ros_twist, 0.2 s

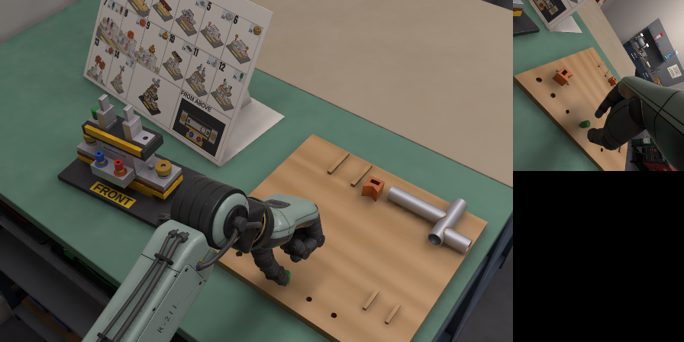R 512 -122 74, -4 -26 -97, 98 -17 1, 13, tips 19 34 149, 21 79 150, 8 52 89, -13 48 79. Base. Camera 15 -265 819, 64 25 -73, 36 -93 -1

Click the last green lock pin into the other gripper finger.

twist: {linear: {x: -0.002, y: 0.017, z: -0.063}, angular: {x: 0.00, y: 0.00, z: 0.00}}
gripper: {position: 0.012}
thumb: {thumb_x: 0.000, thumb_y: 0.000, thumb_z: 0.000}
index: {index_x: 0.000, index_y: 0.000, index_z: 0.000}
middle: {middle_x: 0.000, middle_y: 0.000, middle_z: 0.000}
ring: {ring_x: 0.000, ring_y: 0.000, ring_z: 0.000}
cmd_vel: {linear: {x: 0.000, y: 0.000}, angular: {z: 0.00}}
